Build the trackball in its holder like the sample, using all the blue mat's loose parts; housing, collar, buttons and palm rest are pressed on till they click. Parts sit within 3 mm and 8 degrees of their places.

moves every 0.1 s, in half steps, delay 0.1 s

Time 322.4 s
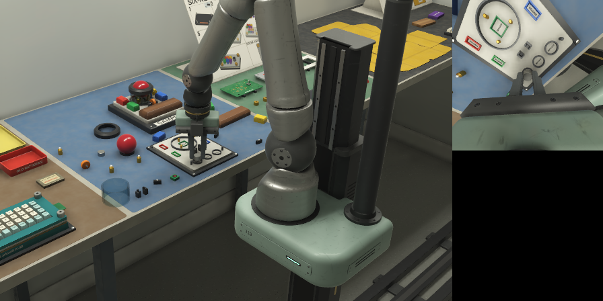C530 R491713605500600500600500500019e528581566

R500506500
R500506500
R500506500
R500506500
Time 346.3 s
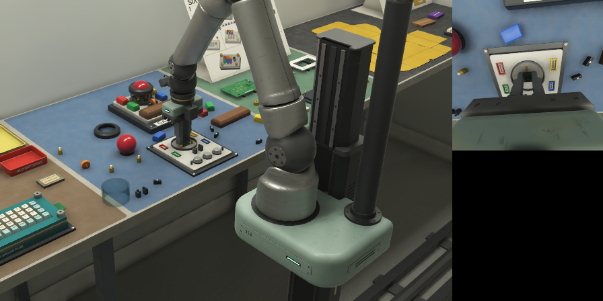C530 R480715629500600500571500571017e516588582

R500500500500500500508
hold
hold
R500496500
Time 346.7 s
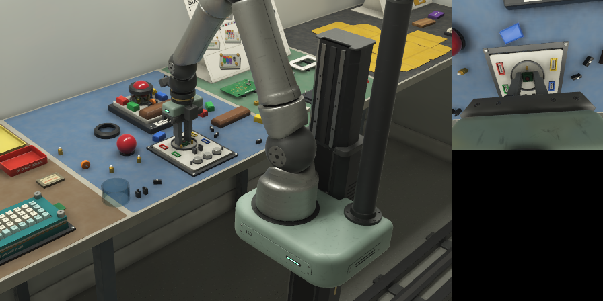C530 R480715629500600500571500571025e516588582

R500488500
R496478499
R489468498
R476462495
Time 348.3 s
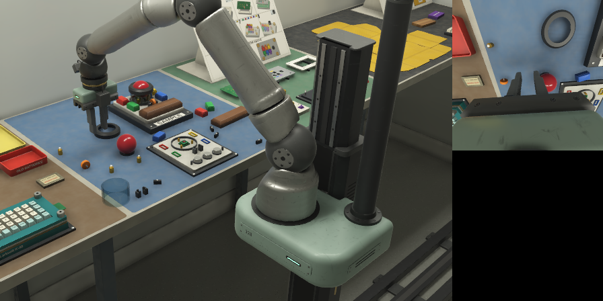C530 R420702619501600500571500571025e491600580

R404518484500502502500
R417524487
R438528490
R459524493
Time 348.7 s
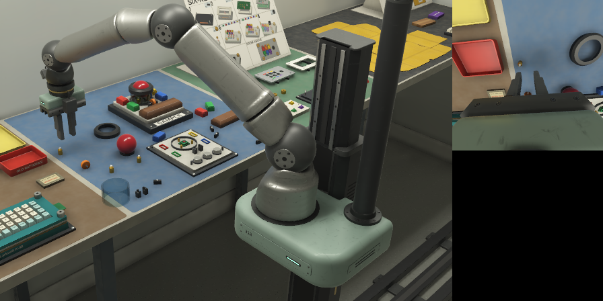C530 R400706616500600500571500570025e478613580

R479518497
R492510500
R498506500
hold
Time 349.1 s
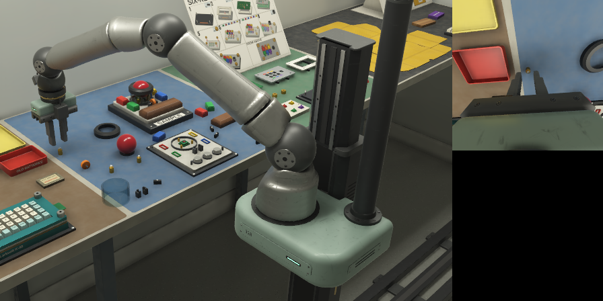C530 R396709615500600500571500570025e473618581

hold
hold
R502510500
R504522499
R504528499
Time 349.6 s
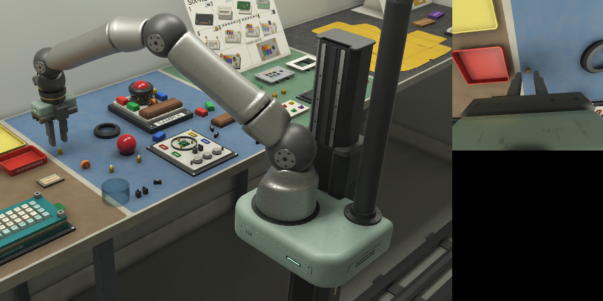C530 R396710615500600500571500570025e473619581

R500526500
R500520500
R500514500
hold
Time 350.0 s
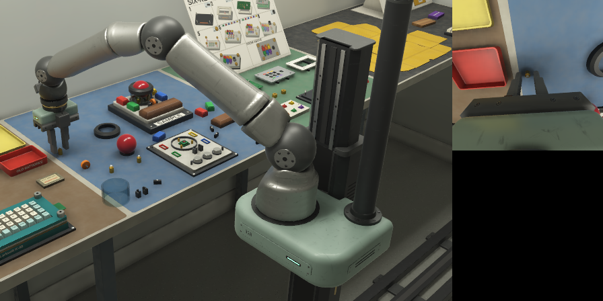C530 R396716615500600500571500570025e472620581

hold
hold
R500500500500500500483
hold
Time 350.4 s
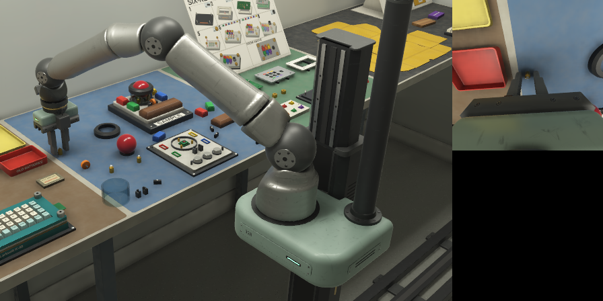C530 R396717615500600500571500570025e471621581

hold
hold
R502496500
R502488501
R511476503
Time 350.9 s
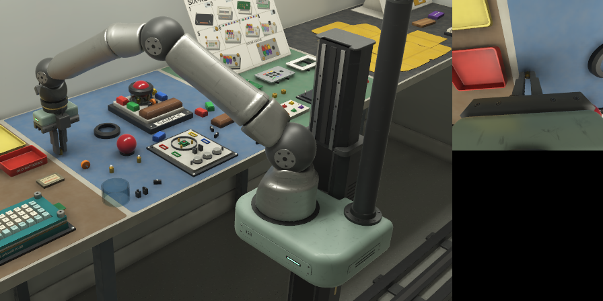C530 R396716615500600500571500570011e472620581

R526466506
R550456511
R572452516
R589454520
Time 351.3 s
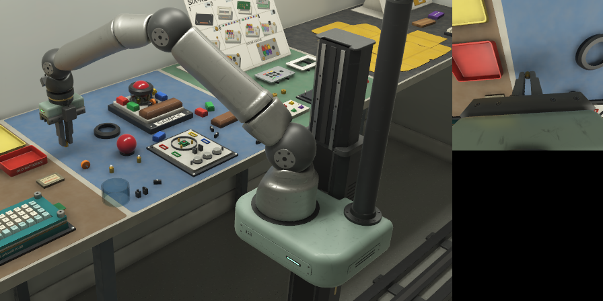C530 R402709616499600500571500570011e477613580

R600460523e573436503
R607470524
R608484523
R606494522
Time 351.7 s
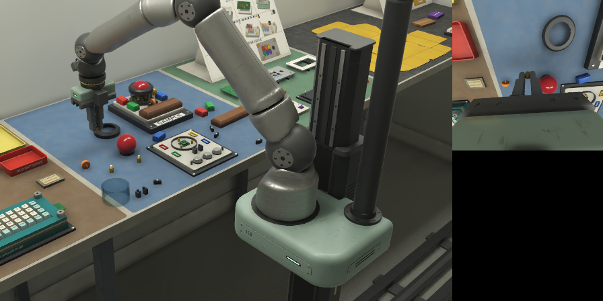C530 R424701621499600500571500570011e493599580

R607498524
R607502524
R607508524
R604514522
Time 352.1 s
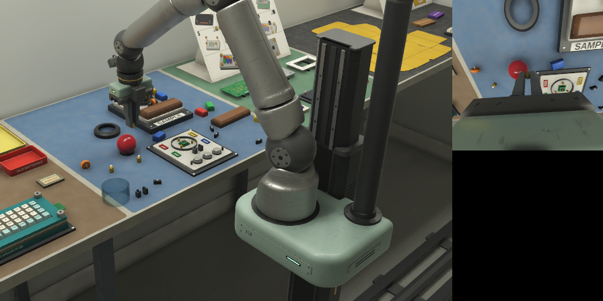C530 R448700626499600500571500570011e507591579

R600522521
R587528518
R567530515
R546526510500498498500
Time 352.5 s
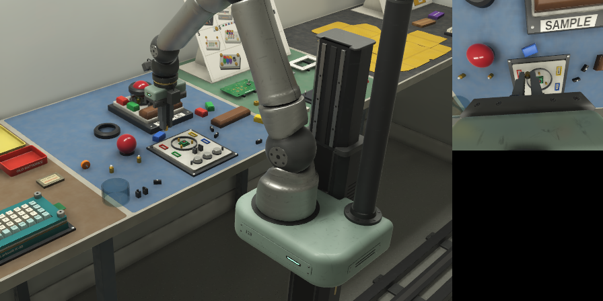C530 R470705631499600500571500570011e516587579

R524520507
R509512502
hold
hold
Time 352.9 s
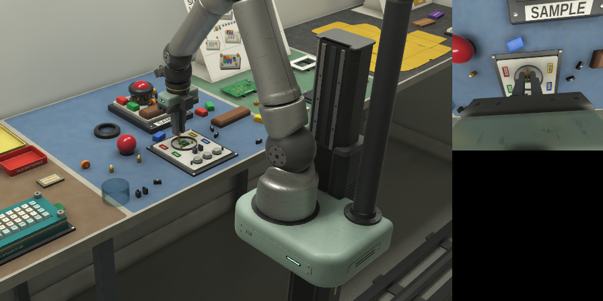C530 R476709632500600500571500571011e516588581

hold
R500504500
R500508500
R500508500
R500506500
